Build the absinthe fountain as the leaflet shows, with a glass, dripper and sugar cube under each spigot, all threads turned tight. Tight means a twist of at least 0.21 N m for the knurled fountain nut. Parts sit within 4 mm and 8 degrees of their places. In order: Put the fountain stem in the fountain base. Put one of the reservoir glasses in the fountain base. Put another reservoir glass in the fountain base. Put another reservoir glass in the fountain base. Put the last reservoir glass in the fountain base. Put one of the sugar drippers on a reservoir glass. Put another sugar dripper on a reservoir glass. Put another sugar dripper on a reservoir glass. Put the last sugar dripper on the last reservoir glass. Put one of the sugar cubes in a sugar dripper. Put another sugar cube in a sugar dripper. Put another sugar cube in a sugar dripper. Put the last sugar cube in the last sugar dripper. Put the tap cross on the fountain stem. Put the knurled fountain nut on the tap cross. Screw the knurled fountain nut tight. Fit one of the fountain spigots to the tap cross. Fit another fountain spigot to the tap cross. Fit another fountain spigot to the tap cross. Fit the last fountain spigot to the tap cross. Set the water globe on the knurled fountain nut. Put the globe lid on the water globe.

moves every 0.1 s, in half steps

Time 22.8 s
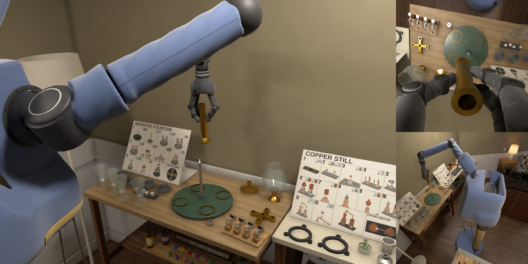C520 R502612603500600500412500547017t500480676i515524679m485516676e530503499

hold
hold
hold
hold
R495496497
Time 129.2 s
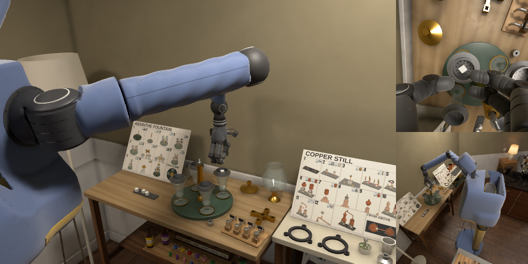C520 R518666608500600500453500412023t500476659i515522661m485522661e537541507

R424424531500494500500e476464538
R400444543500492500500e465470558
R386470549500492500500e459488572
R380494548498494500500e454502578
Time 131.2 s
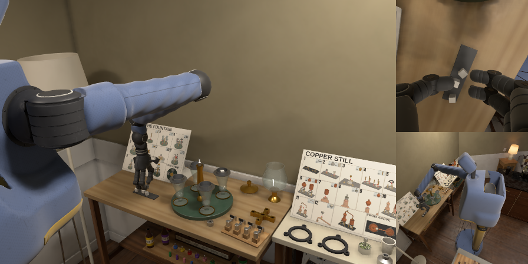C520 R424705624501600500469500405023t500476659i515522661m485522661e494567561

hold
hold
hold
hold
hold
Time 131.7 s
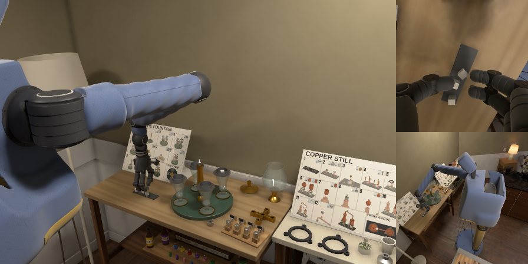C520 R423707624500600500469500405023t500476659i515522661m485522661e494568561

R500498500
hold
hold
R498498498
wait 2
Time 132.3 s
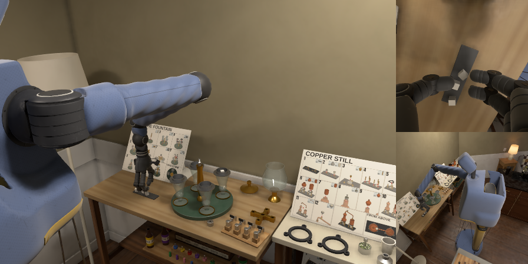C520 R424708624500600500469500405023t500476659i515522661m485522661e494568561

R498514498500496500500
R497530496500494500500
R497532496
R497524496
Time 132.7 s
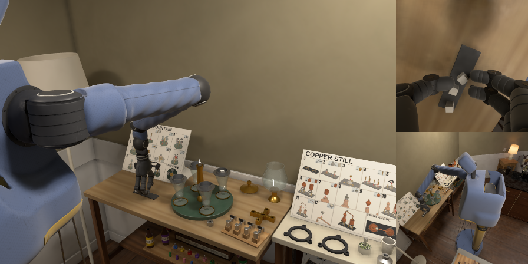C520 R424713624500600500471500404023t500476659i515522661m485522661e493571561

R498512498
hold
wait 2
Rt500506500i500494500m500494500
hold
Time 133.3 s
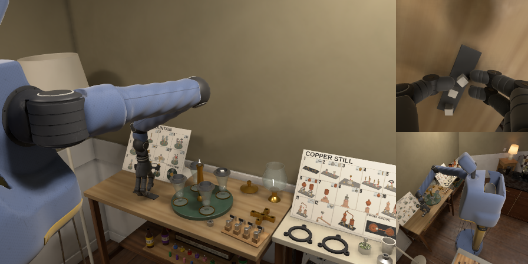C520 R424714624500600500471500404023t500476659i515522661m485522661e493572561

Rt500506500
Rt500504500i500494500m500494500
Ri500494500m500494500
Rt500503500
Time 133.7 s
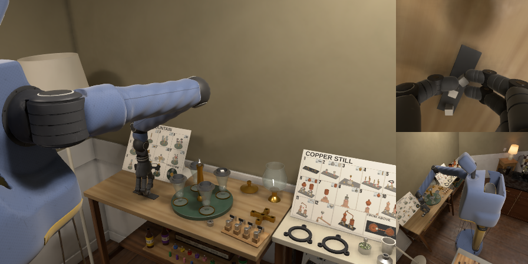C520 R424715624500600500471500404009t500483659i515515661m485515661e493572561

Rt500504499i500494499m500494499
Rt500500499i500499499m500499499
R498498498t500502498i500497498m500497498
Rt500504497i500496497m500496497
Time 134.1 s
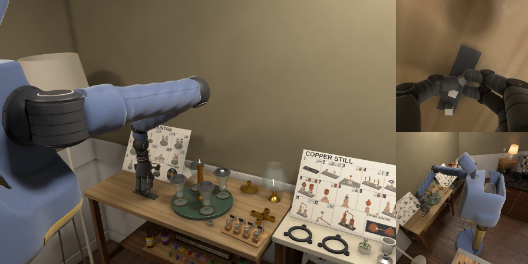C520 R424714624500600500471500404006t500483659i515512661m485512661e493572561

Rt500505497
hold
R498486498
R499464496
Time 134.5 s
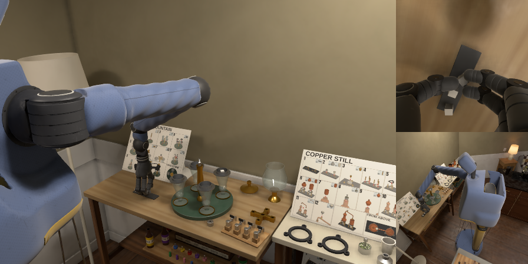C520 R424714624500600500471500404006t500483659i515512660m485512661e493572561

R510444486500502500500
R523430468500504500500
R539420453500506500500e558446456
R549412443498508500500
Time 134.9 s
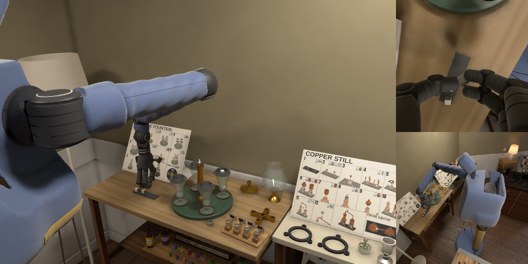C520 R429700618500600501468501405006t500483659i515512660m485512661e502563554

R553412439498508500500
R554412436498508500500
R558414436498508500500e563444429
R563416437498508500500
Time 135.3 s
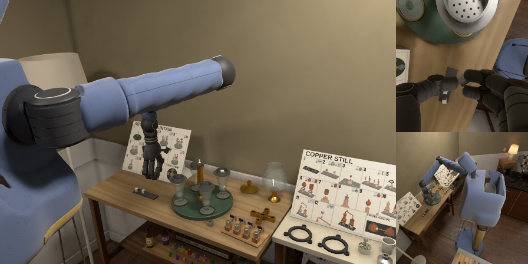C520 R442681604500600501463501407006t500483659i515512660m485512661e517550540

R569422436496506501500
R577428437496508499500
R586440441498510498500
R593450446498510500500e558474397
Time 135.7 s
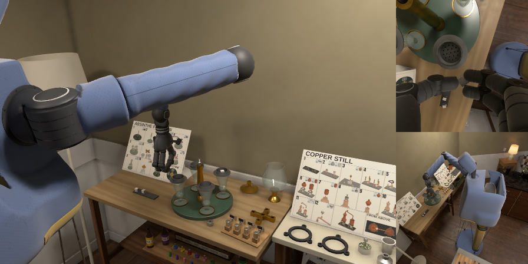C520 R458667591500600501457501410006t500483659i515512660m485512661e530542520

R603464449498510500500e552480396
R608478456498510498500e545494403
R609494462498510498500e540504408
R606506468498510498500
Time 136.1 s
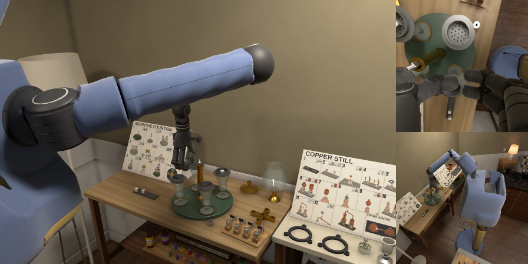C520 R482662581500600500451500413006t500483659i515512660m485512660e540539498

R593520473500510498500
R571532478500510498500
R546540484500508498500
R519538493
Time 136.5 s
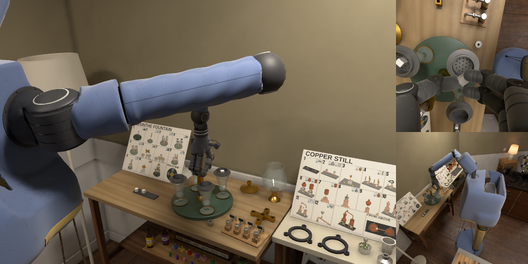C520 R498669577500600500445500417006t500483659i515512660m485512660e544544487

R506528497500502500500
R498510498
Re500498500
hold
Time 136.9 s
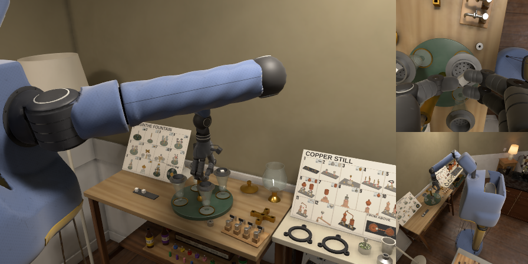C520 R499673577499600500444499417006t500483659i515512660m485512660e545545487

hold
R499514496
R501528496
R501530496
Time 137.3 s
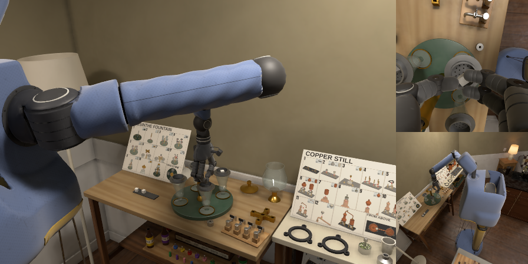C520 R500676576500600500444500417006t500483659i515512660m485512660e545547487

R500520498
R496508499
hold
R496496499
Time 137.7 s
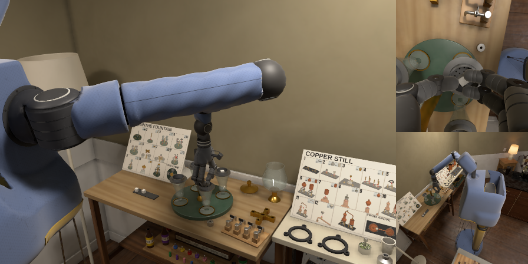C520 R500679576500600500444500417006t500483659i515512660m485512660e545548488

hold
Rt500504497i500497498m500497498
Rt500501499i500499499m500499499
Rt500499500i500501500m500501500
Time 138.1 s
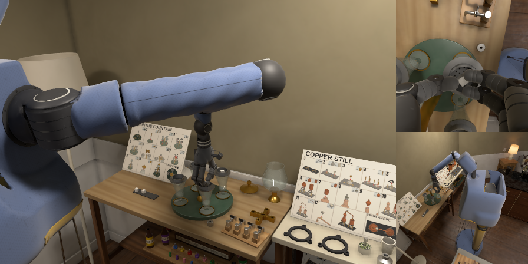C520 R500679576500600500444500417006t500483659i515512660m485512660e545548488

Rt500498500i500502500m500502500
Rt500496500i500504500m500504500
Rt500492500i500510500m500510500
Rt500495500
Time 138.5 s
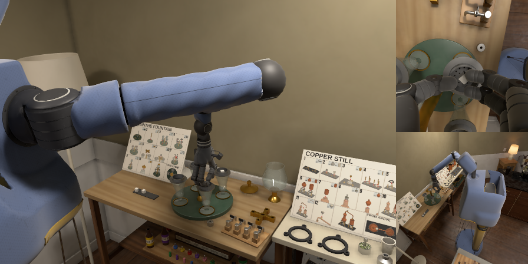C520 R500679576500600500444500417014t500479659i515516660m485516660e545548488

hold
hold
hold
R498494498
R498482498
